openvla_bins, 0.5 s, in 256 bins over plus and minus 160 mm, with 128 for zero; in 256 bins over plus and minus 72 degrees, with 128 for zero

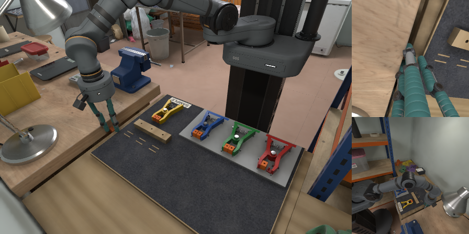R -228 32 762, 10 77 64, 92 -31 23, 29. Base. Camera 529, -7 -76 -65

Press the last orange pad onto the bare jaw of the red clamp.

128 128 128 128 128 128 18 128 128 128
